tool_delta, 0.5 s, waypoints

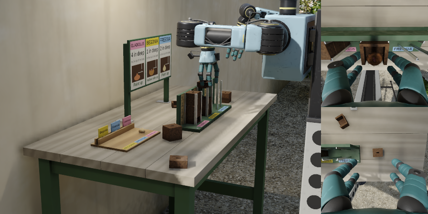R 358 259 2133, -24 97 11, 42 0 91, 74, tips 19 -45 131, 19 45 131, -19 45 131, -19 -45 131. L 209 336 1850, 6 100 -2, 43 -1 90, 51, tips 19 33 131, 19 -34 131, -19 -38 132, -19 39 132. Base. Camera 498, 0 24 97, 100 0 0

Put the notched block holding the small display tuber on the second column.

R500500500500500500501t500500500i500500500m500500500r500500500 L500500506500505500486t500492499i500513498m500500500r500500500 B500500500
